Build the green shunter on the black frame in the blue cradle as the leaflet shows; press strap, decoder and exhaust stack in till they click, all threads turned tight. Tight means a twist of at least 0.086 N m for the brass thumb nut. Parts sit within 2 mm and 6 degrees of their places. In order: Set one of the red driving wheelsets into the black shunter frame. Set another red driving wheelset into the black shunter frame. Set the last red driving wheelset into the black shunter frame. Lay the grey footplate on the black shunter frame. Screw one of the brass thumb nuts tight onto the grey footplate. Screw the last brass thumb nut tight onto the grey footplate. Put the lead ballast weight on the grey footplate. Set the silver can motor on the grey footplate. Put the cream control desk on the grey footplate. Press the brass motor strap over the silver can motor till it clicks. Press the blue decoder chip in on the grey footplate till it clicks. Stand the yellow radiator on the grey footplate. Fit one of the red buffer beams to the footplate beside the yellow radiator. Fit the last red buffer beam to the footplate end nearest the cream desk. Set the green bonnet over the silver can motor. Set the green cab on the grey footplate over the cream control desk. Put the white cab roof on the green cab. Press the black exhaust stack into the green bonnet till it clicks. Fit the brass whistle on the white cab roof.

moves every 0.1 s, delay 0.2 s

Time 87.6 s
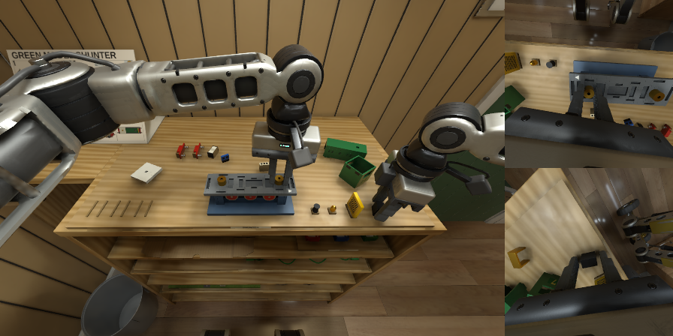C545 R574596309499600500467500406040e627532261 L516580316500600500406500535018e445531305 E500545

L500500500500547500500
L500500500500538500500
L500500500500522500500
hold
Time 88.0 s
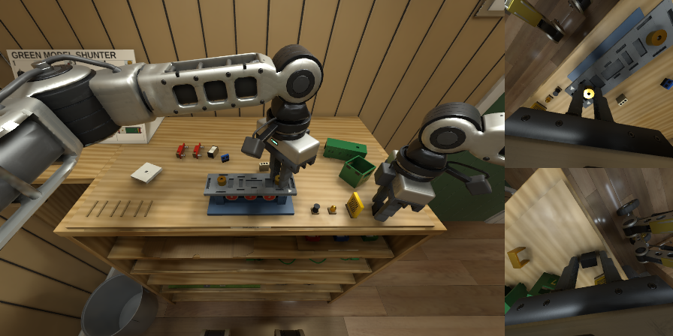C545 R574596309499600500467500406040e627532261 L516580316500600500455500589018e445531305 E500545

L500500500500501500500
hold
L500500500500498500510
L500500500500485500508e501496500
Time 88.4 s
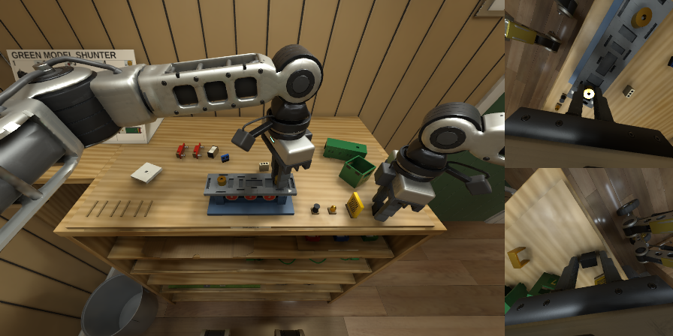C545 R574596309499600500467500406040e627532261 L516580316500600500467500594018e445531305 E500545

L500500500500470500500
L500500500500457500500
L500500500500449500500
L500500500500446500500e501496500
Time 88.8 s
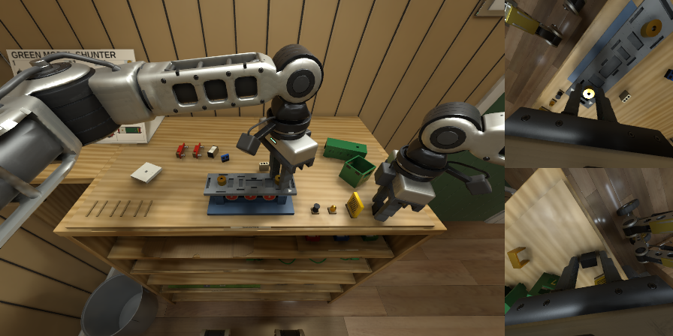C545 R574596309499600500467500406040e627532261 L516579316500600500440500580026e445531305 E500545

L500500500500446500500
L500500500500446500500
L500501500500445500500
L500500500500445500500
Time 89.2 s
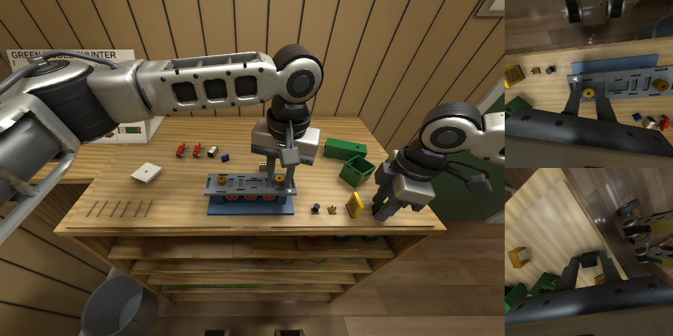C545 R574596309499600500467500406040e627532261 L516579316500600500401500512026e445530305 E500545

L500500500500445500500e501497500
L500500500500445500500
L500500500500445500500
L500500500499445500500e501498500
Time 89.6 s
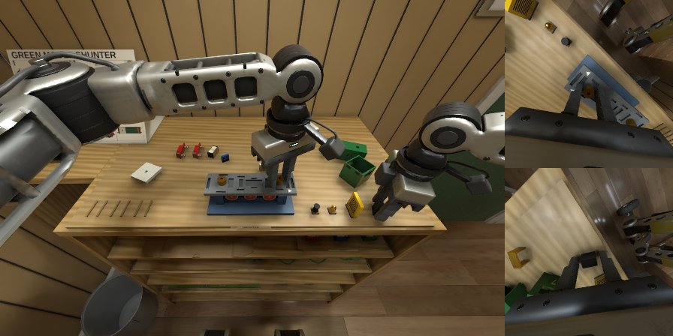C545 R574596309499600500467500406040e627532261 L516580316500600501424500435026e445530305 E500545

L501500500500446500500
L500500500500446500500
L500500500500445500500e500498500
L500500500500445500500
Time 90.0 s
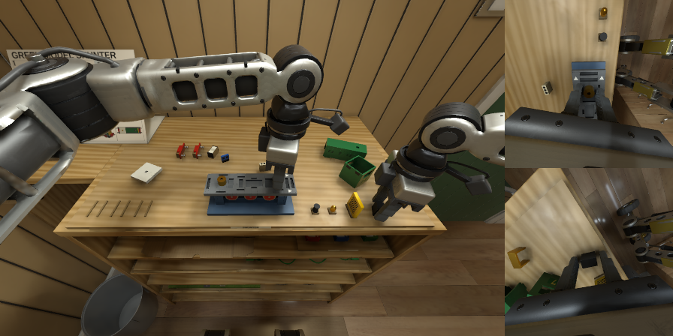C545 R574596309499600500467500406040e627532261 L516580316500600500496500400026e445529305 E500545

L500500500500445500500e500497500
L500500500500445500500
L500499500500445500500e498495499
L500500500500445500500
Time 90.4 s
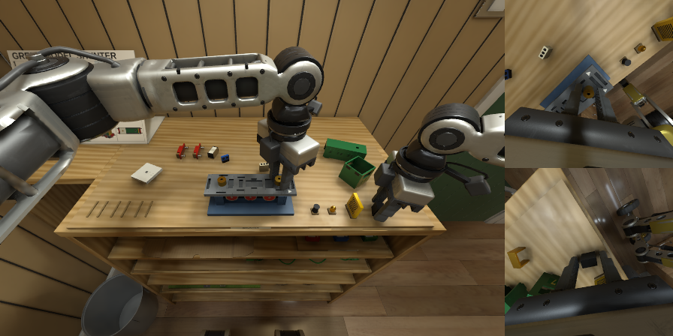C545 R574596309499600500467500406040e627532261 L516581316500600500571500430026e445529305 E500545

L500500500500445500500
L500499500500446499500
L500500500500446499500e499496500
L500500500500445500500
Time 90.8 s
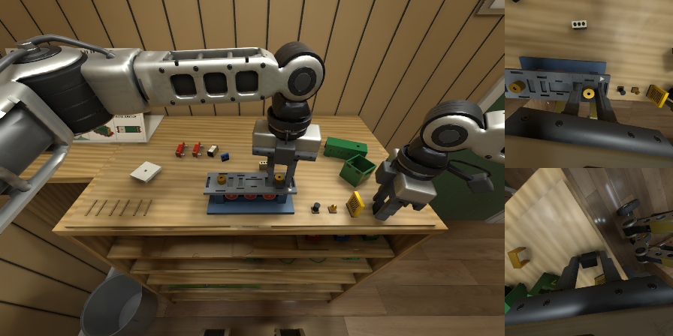C545 R574595309499600500467500406040e627532261 L516579316500600500600500505026e445526305 E500545

L500500500500446500500
L500501500500453500500
L500500500500463500500
L500500500500479500500e501497500
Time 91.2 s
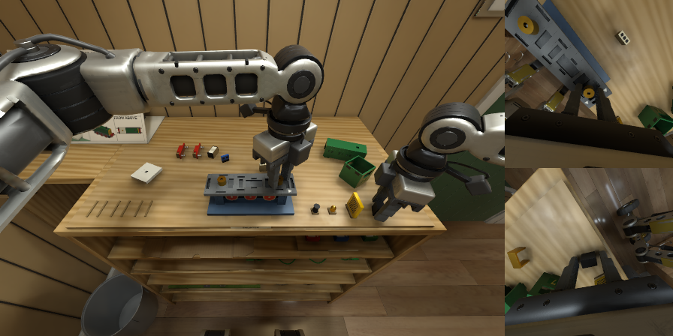C545 R574596309499600500467500406040e627532261 L516580316500600500566500576026e445526305 E500545

hold
hold
hold
L500500500500515500489
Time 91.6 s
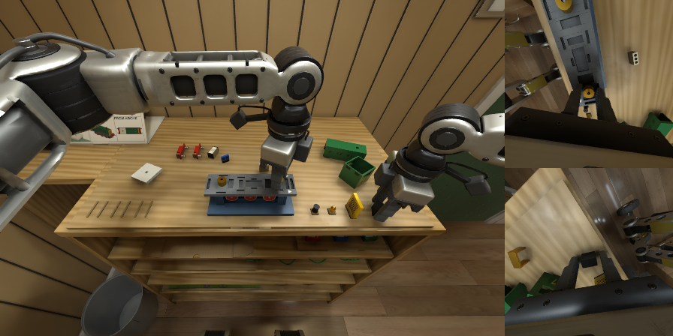C545 R574596309499600500467500406040e627532261 L516580316500600501544500590026e445526305 E500545

L500500500500531500500
L500500500500543500500
L500500500500551500500e501501500
L500500500500554500500
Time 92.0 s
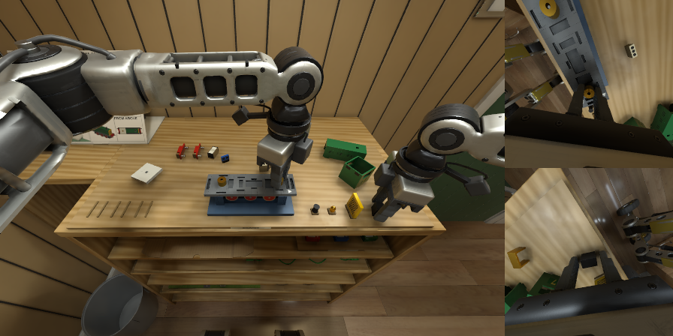C545 R574596309499600500467500406040e627532261 L516580316500600500569500572018e445527305 E500545

L500500500500555500496
L500500500500555500500
L500500500500555500500e500501500
L500500500500555500500
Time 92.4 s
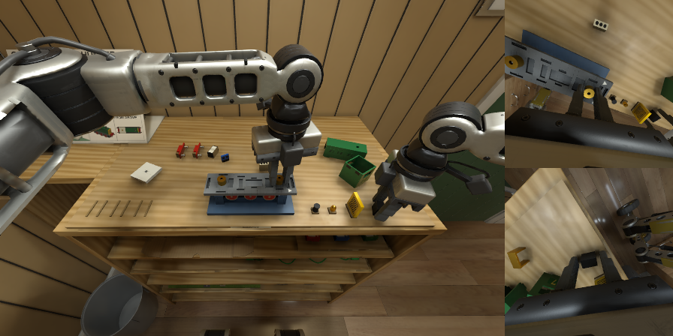C545 R574596309499600500467500406040e627532261 L516580316500600500600500500018e444527305 E500545

L500500500500555500500
L500500500500555500500
L500500500500554500500e500500500
L500500500501554500500
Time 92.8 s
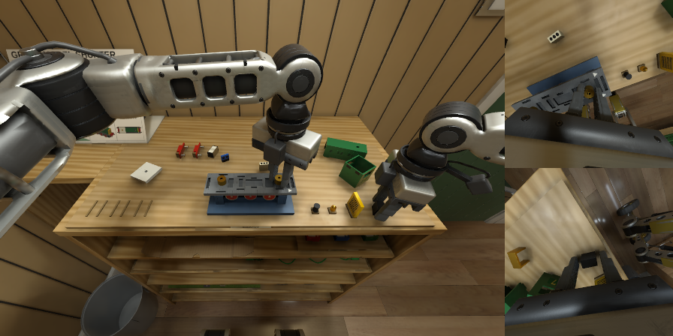C545 R574595309499600500467500406040e627532261 L516579316500600500567500426018e444528305 E500545

L500500500501555500500
L500500500500555500500
L500500500500555500500e501499500
L500500500501555500500
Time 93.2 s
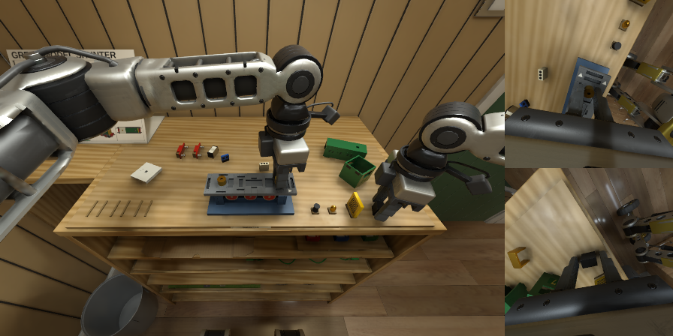C545 R574596309499600500467500406040e627532261 L516580316500600500492500400018e445529305 E500545

L500500500501555500500
L500500500500555500500
L500500500500555500500
L500500500500555500500e500499500
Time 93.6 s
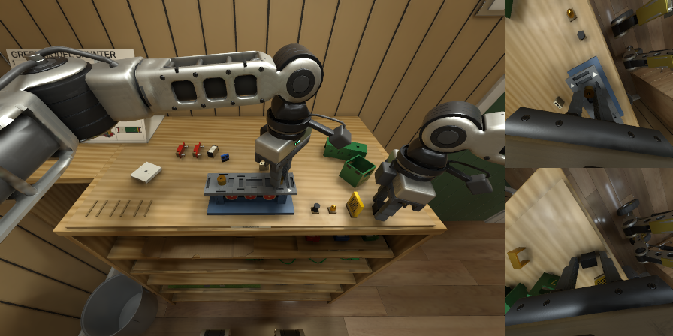C545 R574595309499600500467500406040e627532261 L516579316500600500421500439018e445530305 E500545

L500500500500555500500
L500500500500555500500
L500500500500555500500
L500500500500555500500
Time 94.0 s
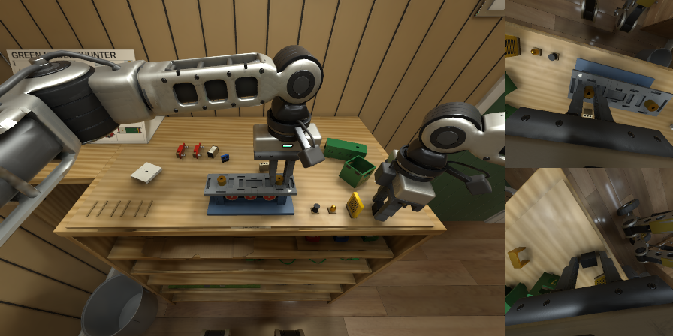C545 R574596309499600500467500406040e627532261 L516580316500600500401500517018e445531305 E500545

L500500500500553500500e500500500
L500500500500546500500
L500500500500537499500
L500500500500522499500
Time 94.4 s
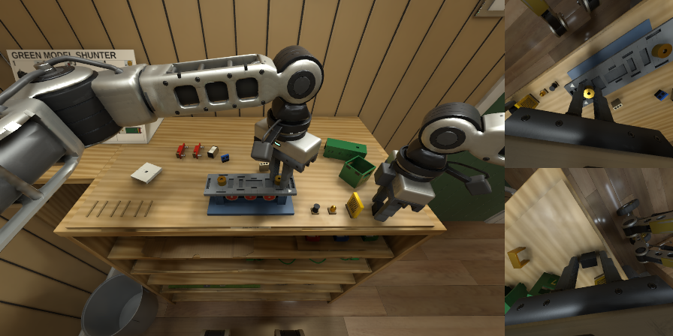C545 R574596309499600500467500406040e627532261 L516580316500600500444500583018e445531305 E500545

hold
L500500500500501500500
hold
L500500500500497500510
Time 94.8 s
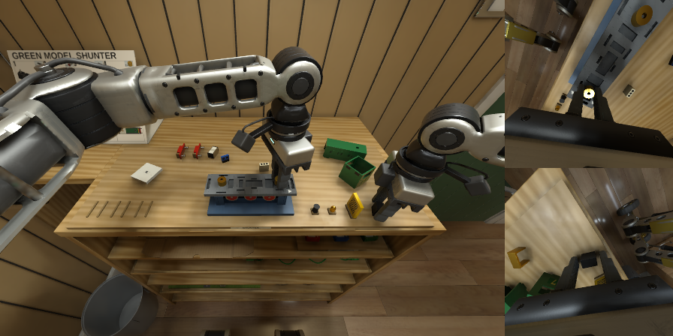C545 R574596309499600500467500406040e627532261 L516580316500600500468500595018e445532305 E500545

L500500500500485500508
L500500500500471500500e501497500
L500500500500458500500
L500500500500449500500
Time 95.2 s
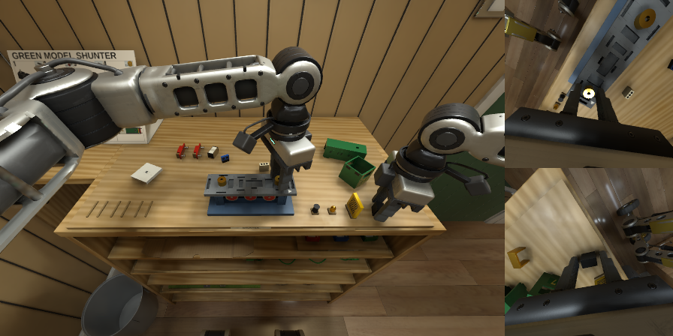C545 R574596309499600500467500406040e627532261 L516580316500600500453500588026e445531305 E500545

L500500500500446500500e501498500
L500500500500445500500
L500499500500445500500
L500500500500445500500e501497500
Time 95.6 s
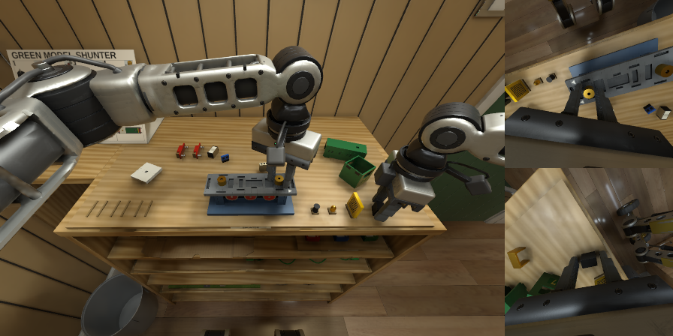C545 R574596309499600500467500406040e627532261 L516580316500600500405500532026e445530305 E500545

L500500500500445500500
L500500500500445500500
L500500499499446500500
L500500500499446500500e501498500
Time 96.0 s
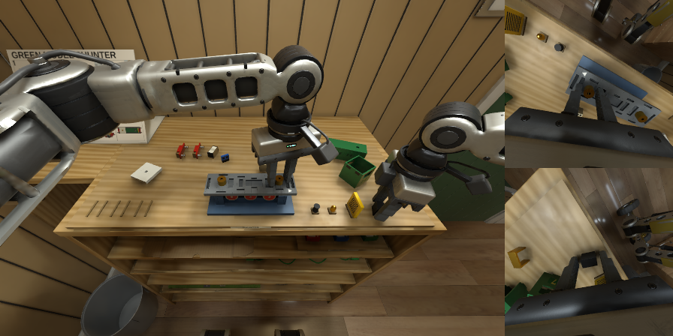C545 R574596309499600500467500406040e627532261 L516580316500600501412500452026e445530305 E500545

L500500500500445500500
L500500500500445500500
L500500500500445500500e500498500
L500500500500445500500
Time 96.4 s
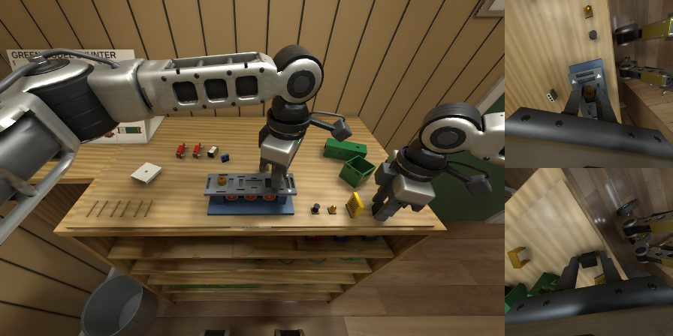C545 R574596309499600500467500406040e627532261 L516580316500600500476500403026e445530305 E500545

L500500500500445500500e500497500
L500500500500445500500
L500500500500445500500e498496499
Re500503500 L500500500500446500500
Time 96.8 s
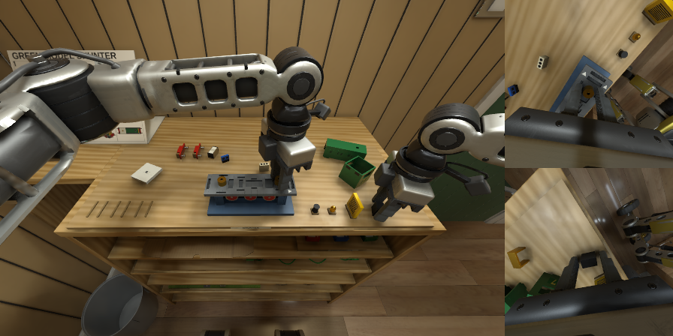C545 R574596309499600500467500406040e627532261 L516581316500600500555500417026e445529305 E500545

L500499500500446500500
L500499500500445499500
L500501500500445500500
L500500501500445500500
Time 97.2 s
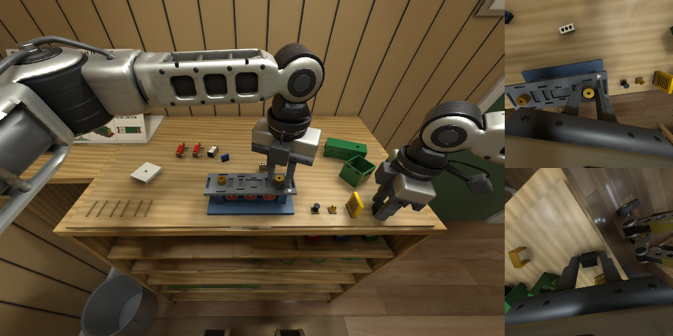C545 R574596309499600500467500406040e627532261 L516580316500600500599500484026e445527305 E500545

L500500500500445500500
L500500500500447500500e498495499
L500500500500453500500
L500500500500463500500
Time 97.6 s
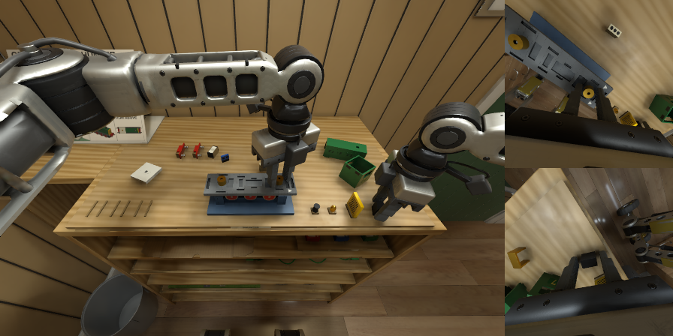C545 R574596309499600500467500406040e627532261 L516580316500600500579500562026e445526305 E500545

L500500500500479499500
hold
L500500500500499500500
hold
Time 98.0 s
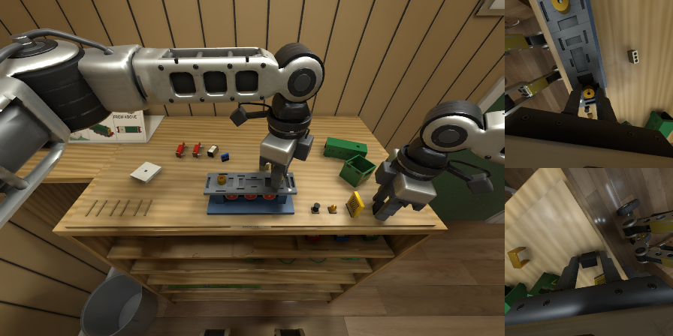C545 R574595309499600500467500406040e627532261 L516579316500600500544499590026e444525305 E500545

L500500500500503500488
L500500500500515500500
L500500500500530500500
L500500500500543500500
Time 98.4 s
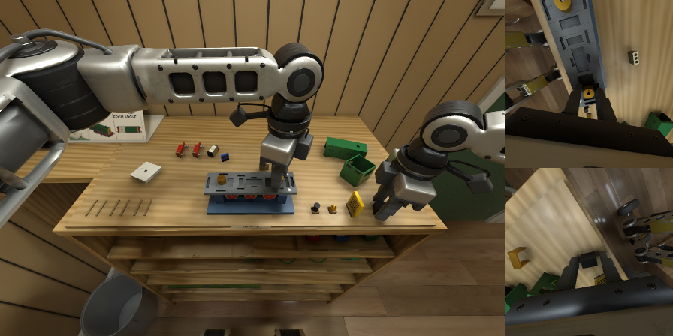C545 R574595309499600500467500406040e627532261 L516579316500600500548499588018e444525305 E500545

L500500500500550500500e499499500
L500500500500554500500
L500500500500555500500
L500500500500555500500
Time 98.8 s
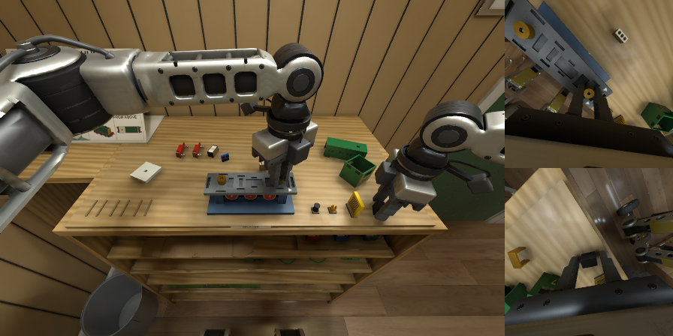C545 R574595309499600500467500406040e627532261 L516580316500600500592500540018e444526305 E500545

L500500500500555500500
L500500500500555500500e500500500
L500500500501554500500
L500500500501554500500
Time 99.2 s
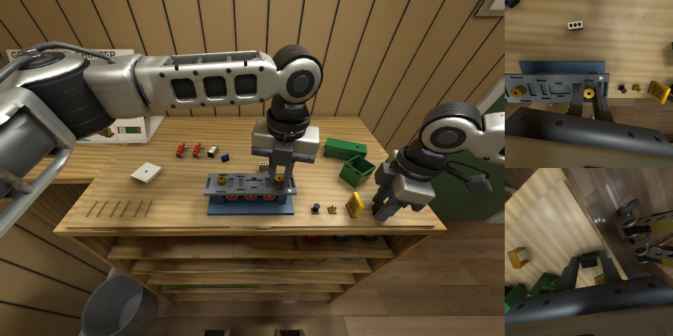C545 R574596309499600500467500406040e627532261 L516580316500600500591500459018e445528305 E500545

L500500500500555500500
L500500500500555500500
L500500500500555500500e500501500
L500500500500555500500
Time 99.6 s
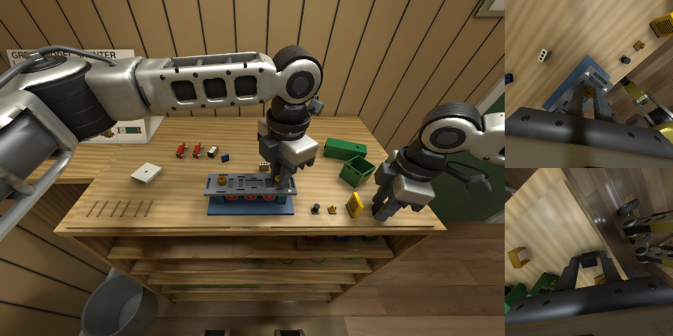C545 R574596309499600500467500406040e627532261 L516580316500600500532500405018e445529305 E500545

L500500500501555500500
L500500500501555500500e500500500
L500500500500555500500
L500500500500554500500
